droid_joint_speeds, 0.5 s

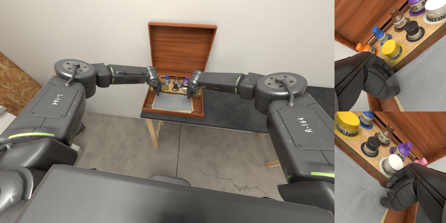R joints 88 13 -117 67 -111 49 -111, 637 -56 884, -14 0 -99, 99 -1 -14, 22, tips 13 22 104, 18 56 105, 3 57 105, -11 57 103, -23 59 92. L joints 87 26 -115 72 68 -46 62, 638 140 884, -14 0 -99, -99 0 14, 22, tips 12 -22 104, 18 -57 105, 3 -57 105, -10 -57 102, -23 -59 92. Torso joints 763. Base. Head 8 55. Camera 127 11 1422, 56 8 -82, 14 -99 0

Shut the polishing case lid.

[0.16, 0.08, 0.00, 0.23, -0.07, 0.08, 0.14, 0.72, 0.000, 0.000, 0.000, 0.000, 0.000, 0.000, 0.000, 0.000, 0.000, 0.000, 0.000, 0.000, 0.000, 0.000, 0.000, 0.14, 0.09, 0.02, 0.22, -0.10, -0.09, 0.12, 0.72, 0.000, 0.000, 0.000, 0.000, 0.000, 0.000, 0.000, 0.000, 0.000, 0.000, 0.000, 0.000, 0.000, 0.000, 0.000, 0.001, 0.000, 0.000, 0.000, 0.00, 0.00]
